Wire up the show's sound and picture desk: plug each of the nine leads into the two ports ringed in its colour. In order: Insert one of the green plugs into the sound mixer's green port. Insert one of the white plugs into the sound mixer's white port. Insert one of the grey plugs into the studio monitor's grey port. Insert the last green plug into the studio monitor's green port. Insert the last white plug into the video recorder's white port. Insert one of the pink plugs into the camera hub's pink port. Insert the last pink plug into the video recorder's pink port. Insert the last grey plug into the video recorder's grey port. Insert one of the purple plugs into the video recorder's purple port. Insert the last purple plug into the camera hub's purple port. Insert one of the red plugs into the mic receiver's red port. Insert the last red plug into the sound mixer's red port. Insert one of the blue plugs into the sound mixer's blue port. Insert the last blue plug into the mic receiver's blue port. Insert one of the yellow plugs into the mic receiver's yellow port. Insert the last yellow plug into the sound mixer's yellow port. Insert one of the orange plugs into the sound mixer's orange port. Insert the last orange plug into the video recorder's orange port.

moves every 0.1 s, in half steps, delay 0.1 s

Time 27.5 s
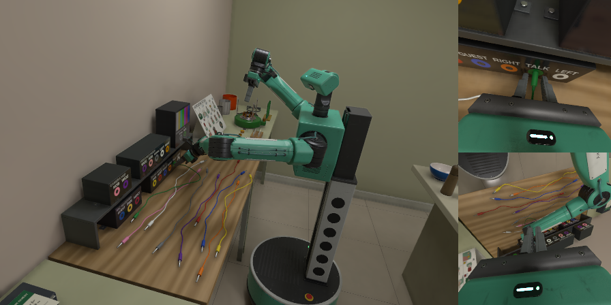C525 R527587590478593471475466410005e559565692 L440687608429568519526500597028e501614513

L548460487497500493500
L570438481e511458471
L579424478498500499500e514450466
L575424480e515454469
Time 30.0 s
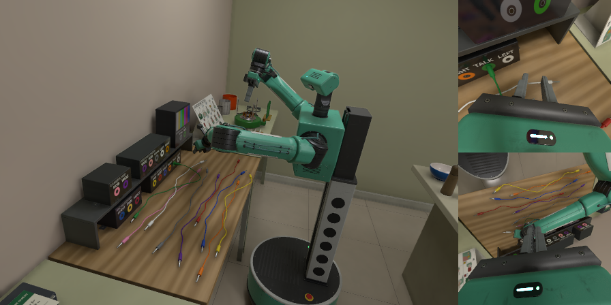C525 R527587590478593471475466410005e560565692 L466675624462571559585500553028e504601506

L510512510500548500500
L507510510502544501500e495532494
L509510509500544500500e490590476
L511516505500548500500e490626476
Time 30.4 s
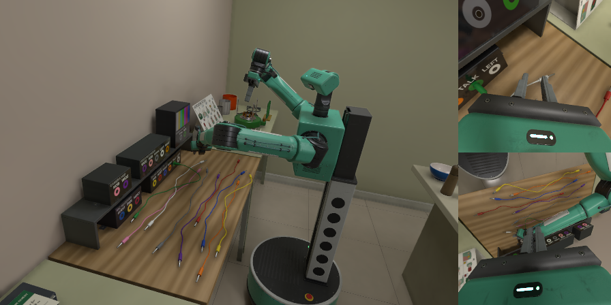C525 R528587590478593471475466410005e559565692 L467677626483571568597500523028e503606505

L512518504500556500500e491624491
L514518505502562501500
L514516508502564501500
L514518505502558501500
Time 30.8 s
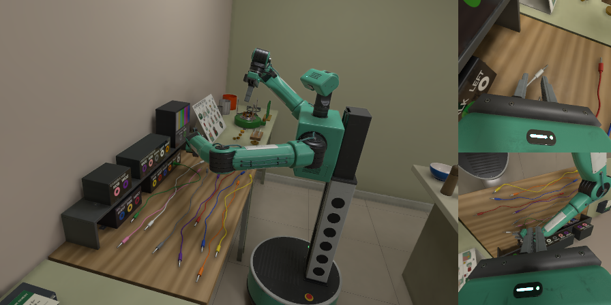C525 R527587590478593471475466410005e560565692 L469681626513571569598500481028e502627506

L510516503502552501500
L508518503499542502500
L505522503499530502500
L502520504499516502500
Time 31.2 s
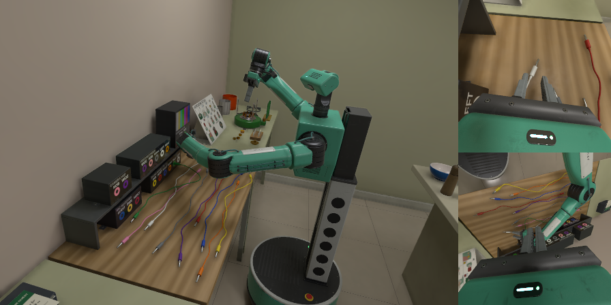C525 R527587590478593471475466410005e560565692 L471686627534571562588500452028e501634514

L502512501
L503504502
hold
hold
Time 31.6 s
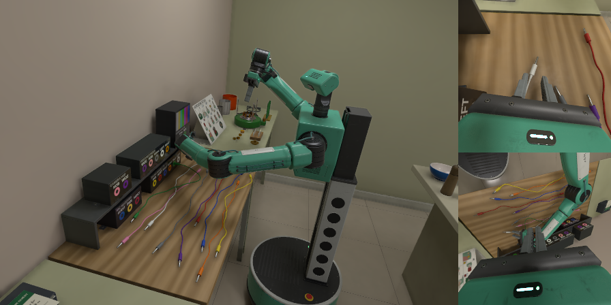C525 R527587590478593471475466410005e560565692 L471688627535571561587500450028e501635516

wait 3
L501498498
hold
hold
L503498500
hold
hold
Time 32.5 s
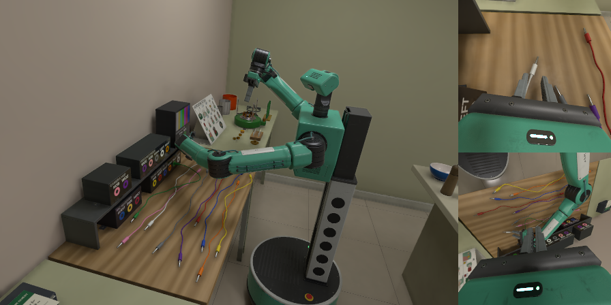C525 R527587590478593471475466410005e560565692 L470688627535571561587500450028e501635515

L506500509
L509506519
L514518529
L515528535
L515528530
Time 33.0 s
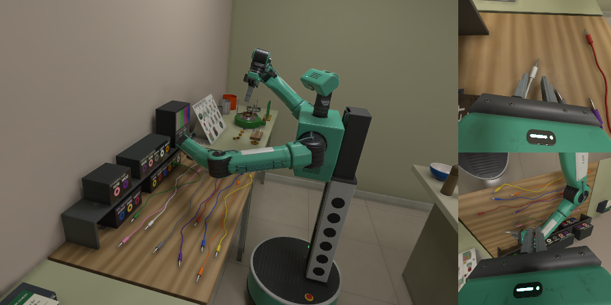C525 R527587590478593471475466410005e560565692 L472691631535571561587500450028e501638520

L513524519500500500500
L509518509
L505510503
hold
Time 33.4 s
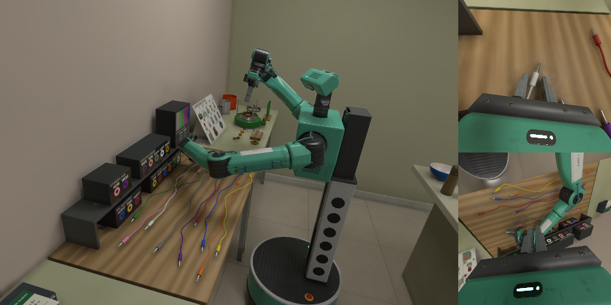C525 R527587590478593471475466410005e560565692 L474696635535571561587500450028e501640522

hold
L502498501500500500472
hold
hold
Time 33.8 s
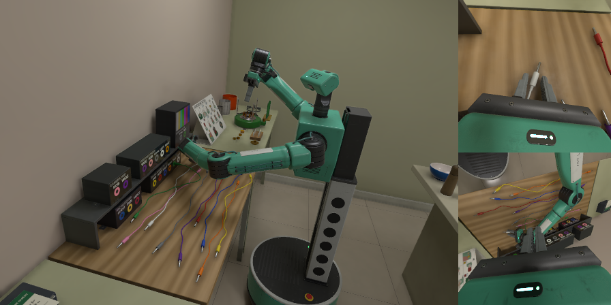C525 R527587590478593471475466410005e560565692 L474696635535571561587500450011e501640522

hold
hold
hold
L506484499
L508470499500496500500e499480492
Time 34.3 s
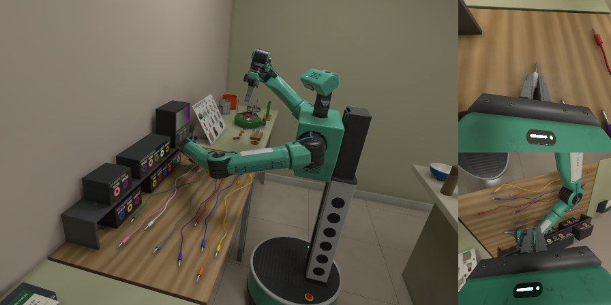C525 R527587590478593471475466410005e560565692 L474696635535571561587500450011e501640522

L507458497502478501500e498470472
L502460497500458500500e500458456
L499466494500446500500
L496472495500442500500
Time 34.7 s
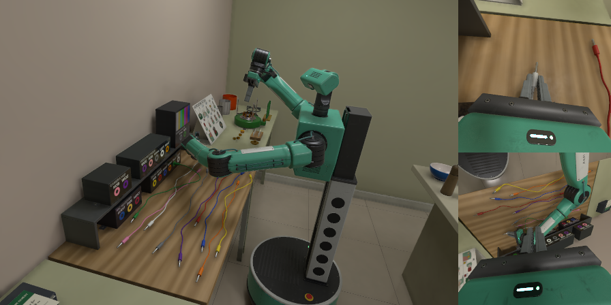C525 R527587590478593471475466410005e559565692 L474688635522571567595500469011e501631513

L495478494500440500500
L493480493500442500500
L494484491500448500500e502390518
L496488492501456498500
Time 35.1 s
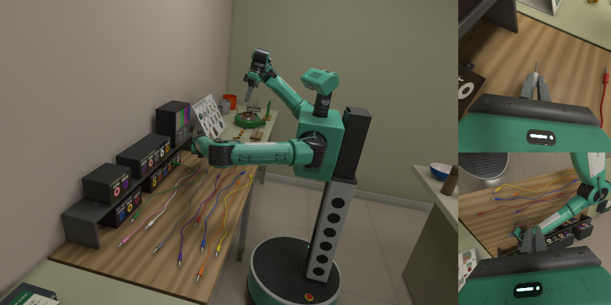C525 R527587590478593471475466410005e559565692 L473684633492570571599501510011e501611510

L495490489500462497500e505436521
L496490485498458499500e501502491
L492492480498450499500
L487492476500442500500
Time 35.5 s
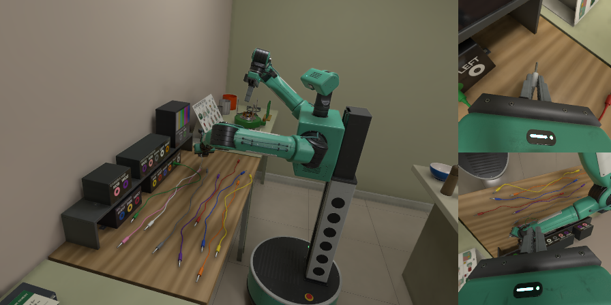C525 R528587590478593471475466410005e559565692 L472682630473571565592500539011e502607510

L487492474502440501500
L487494474502438501500e495538511
L487498474502438501500e493526527
L487502474500438500500e492508543
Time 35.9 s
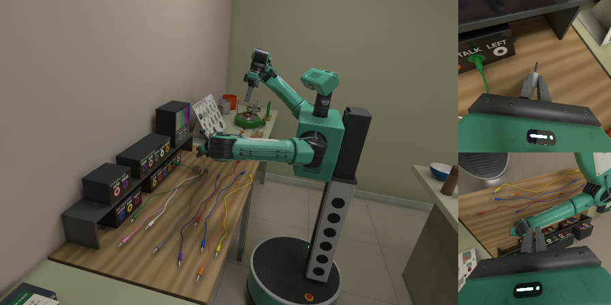C525 R527587590478593471475466410005e560565692 L468681625448571548567500574011e501615511

L487504474500438500500e491500550
L476506475500446500500
L457514477500460500500
L446520484500476500500
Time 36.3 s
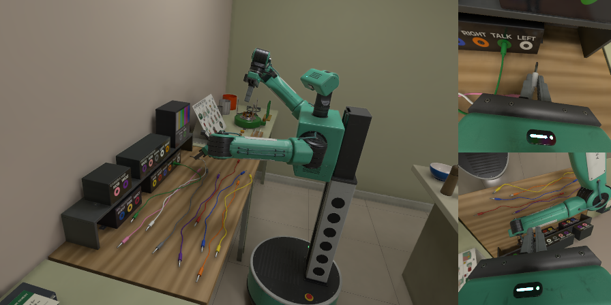C525 R528587590478593471475466410005e560565692 L464683619433571523533499595011e500616518

L449520496
L462514505
L478506507500500500500
Le499496512
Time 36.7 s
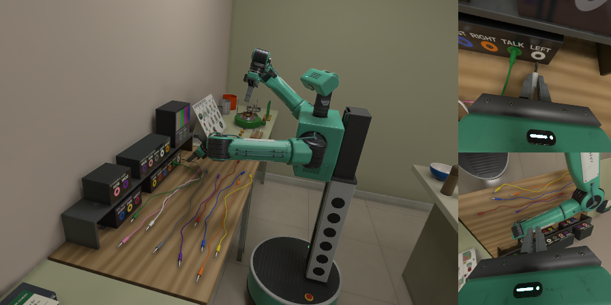C525 R527587590478593471475466410005e560565692 L453687619432571518526500597011e499619521

hold
hold
hold
hold
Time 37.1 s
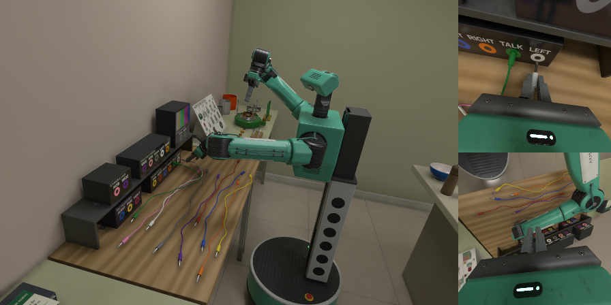C525 R527587590478593471475466410005e560566692 L453687619432571518526500597011e499618521

L500498500
L496498502
L493498503
L493498503
L493498503
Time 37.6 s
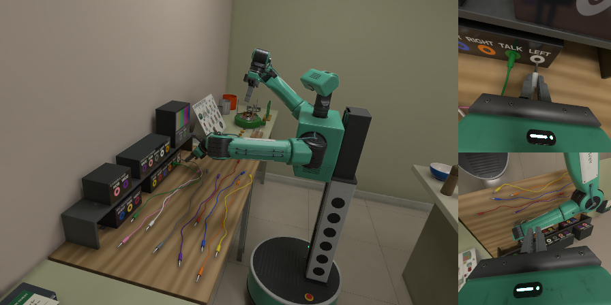C525 R527587590478593471475466410005e560566692 L452687619432571518526500597011e499618522

L493498503
L490498503
L490496503
L493496503
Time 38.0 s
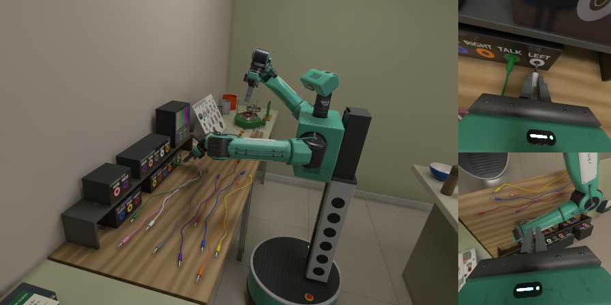C525 R527587590478593471475466410005e560566692 L449687620432571518526500597011e499618522

hold
L500498500499498502500
L501498498
hold
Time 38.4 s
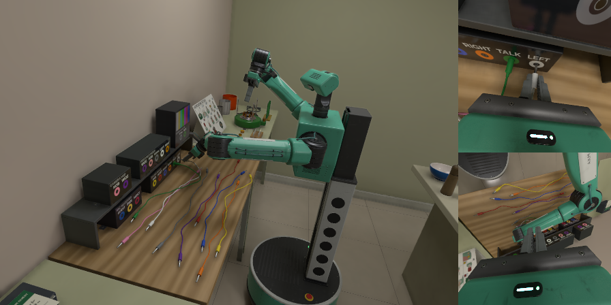C525 R527587590478593471475466410005e560566692 L449687620432571518525500597011e499618523

L498498499
L492496501
L482496504
L477498505
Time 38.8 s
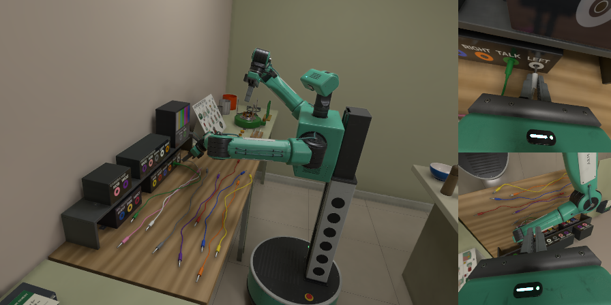C525 R528587590478593471475466410005e560566692 L447687621432571518525500597011e499619524

L472498505500498503500
L465498507501500506500e498504516
L468496507e500498514
L475496504
